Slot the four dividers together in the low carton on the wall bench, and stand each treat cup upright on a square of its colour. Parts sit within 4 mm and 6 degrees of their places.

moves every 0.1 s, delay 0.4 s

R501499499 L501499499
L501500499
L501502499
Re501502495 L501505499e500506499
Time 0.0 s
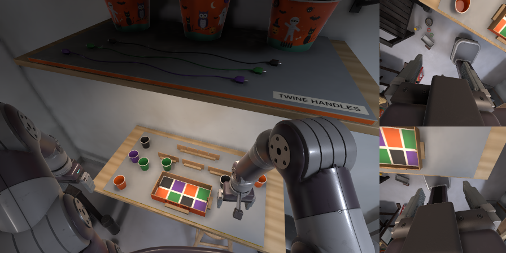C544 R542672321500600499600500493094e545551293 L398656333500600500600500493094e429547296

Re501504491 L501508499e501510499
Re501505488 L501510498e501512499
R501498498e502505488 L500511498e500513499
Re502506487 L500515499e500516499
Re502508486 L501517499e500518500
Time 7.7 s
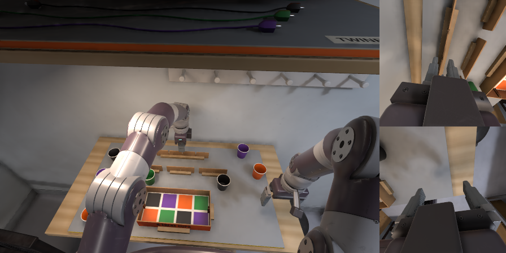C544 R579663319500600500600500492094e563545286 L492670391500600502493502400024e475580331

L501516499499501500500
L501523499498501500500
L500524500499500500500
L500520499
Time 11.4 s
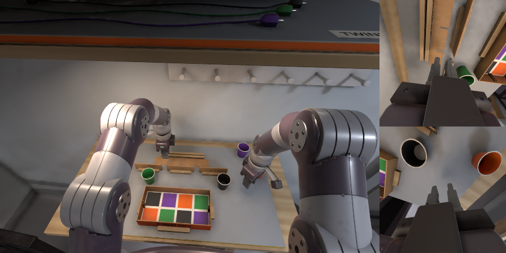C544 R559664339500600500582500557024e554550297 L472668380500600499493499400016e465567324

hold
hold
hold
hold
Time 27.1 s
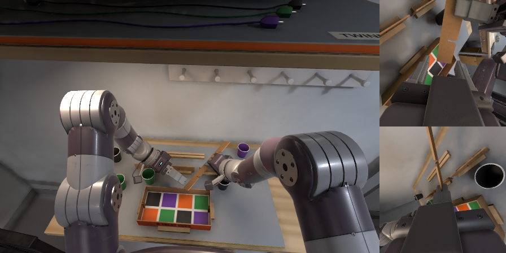C544 R521655356464571561564566462002e546553287 L492655341573566481541436435062e452556320

L481502500516491510500
L480502498516494514500e502487476
L479502498514496517500
L478501497513498519500
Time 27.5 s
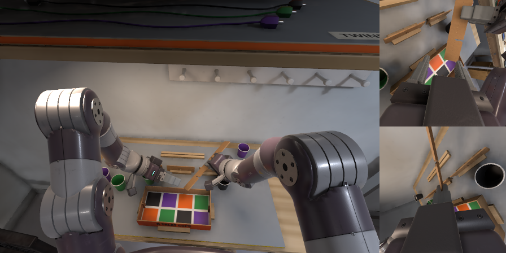C544 R521655356464571561564566462002e546553287 L486655342572569508554451431062e447551315

L477501497512500520500
L476502496509502521500
L476502496507503523500
L476502495505504523500
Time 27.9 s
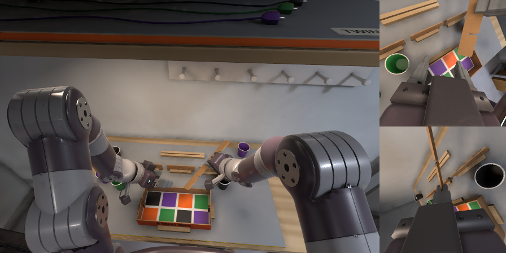C544 R521654356464571561564566462002e546552287 L476655342555578530567480429062e447545305

L476501494502505522500
L476501495500506521500
L476501495498506520500
L477500495495505518500
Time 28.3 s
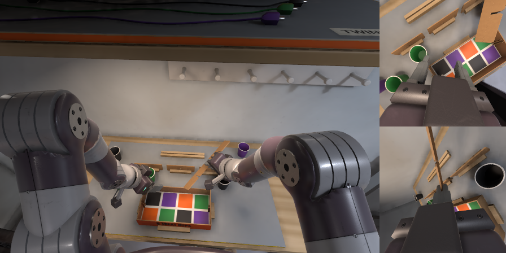C544 R521654356464571561564566462002e546552287 L466656340530587540567511426062e451541297

L478500494493504515500
L479499495492504513500e500499504
L479499495491503510500
L480499496490501508500
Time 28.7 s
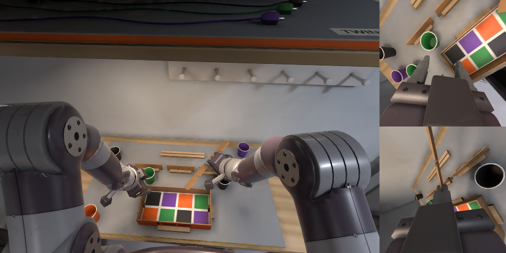C544 R521654356464571561564566462002e546552287 L455657338507592538554528421062e453540290

Re500500499 L482501495489500505500e494496520
L483501495490499502500
L486500494491499499500e491503506
L487500493491498497500
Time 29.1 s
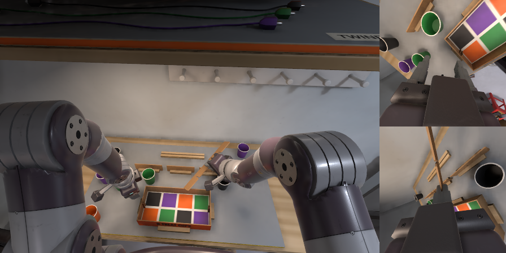C544 R521655356464571561564566461002e545553288 L446659335493596526546526415062e453540291

L489499494492497495500
L490499496493497495500
L491500496495498494500
L494499497497498495500
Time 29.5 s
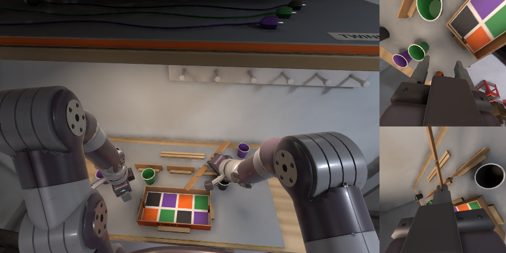C544 R521655356464571561564566462002e546553287 L439659332491599511547514413062e450539297

hold
hold
hold
hold
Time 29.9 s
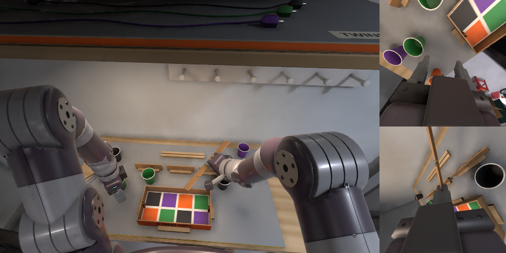C544 R521655356464571561564566462002e546553287 L435659331499600501551501414062e445540298

R497495497501496500500
R493490494502492500500
R490490491502489500500
R489493490501488499500
